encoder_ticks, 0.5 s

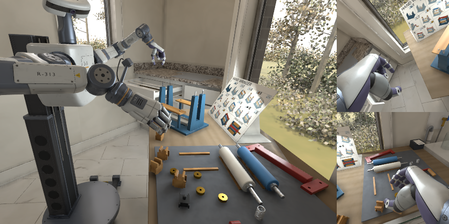R joints 64 103 -66 133 63 -39 91, 463 -357 1024, 34 51 -79, 85 -52 3, 42, tips 15 18 124, 21 75 125, 4 75 125, -13 77 122, -28 78 109. L joints 125 76 -93 119 83 -91 53, 470 350 1150, 0 -1 -100, -98 -20 0, 25, tips 15 -19 124, 15 -75 125, 6 -43 74, -10 -41 66, -22 -39 60. Torso joints 659. Base. Camera 449 -893 1258, 8 93 -35, 100 -7 4
2777,3225,1294,3565,2764,1601,3079,42,15,18,124,21,75,125,4,75,125,-13,77,122,-28,78,109,3470,2911,989,3405,2988,1012,2654,25,15,-19,124,15,-75,125,6,-43,74,-10,-41,66,-22,-39,60,659,0,0,2048

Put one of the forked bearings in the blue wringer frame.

2769,3236,1052,3523,2430,1759,3327,42,15,18,124,21,76,126,4,76,125,-13,76,122,-27,78,109,3470,2911,990,3405,2988,1011,2654,25,15,-19,124,16,-75,125,6,-43,75,-10,-41,66,-21,-39,60,659,0,0,2048
